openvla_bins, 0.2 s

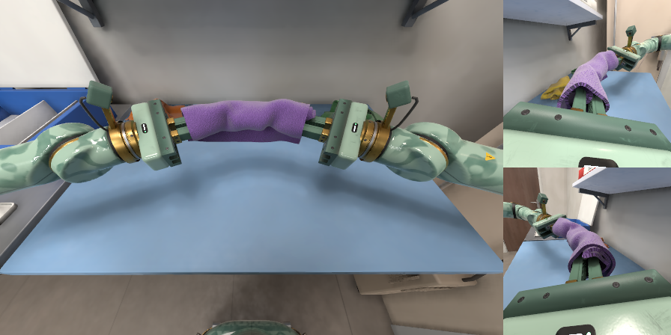R 70 -87 317, -92 -31 25, 37 -88 31, 6. L -76 -86 316, 92 -31 26, 38 87 -31, 6. Base. Head 0 50. Camera 1165, 0 -64 -77

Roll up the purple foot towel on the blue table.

128 127 128 173 140 112 17 127 127 128 173 116 144 10 128 128 128 128 128
